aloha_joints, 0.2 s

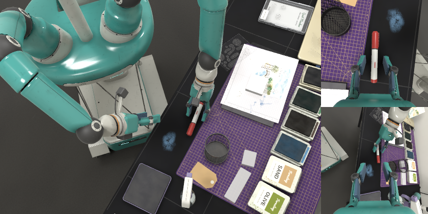R joints -22 55 84 35 52 30, 478 150 916, -24 68 -70, 56 68 47, 46. L joints 34 36 123 84 13 22, 453 314 761, 40 -31 -86, -62 -79 0, 46. Torso joints 516. Camera 876 178 1866, -41 1 -91, 27 96 -10
[0.595, 0.629, 2.142, 1.469, 0.224, 0.381, 0.48, -0.389, 0.952, 1.459, 0.615, 0.908, 0.526, 0.47, 0.516]

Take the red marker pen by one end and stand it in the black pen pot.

[0.595, 0.631, 2.140, 1.465, 0.224, 0.386, 0.06, -0.389, 0.952, 1.459, 0.615, 0.908, 0.526, 0.47, 0.516]
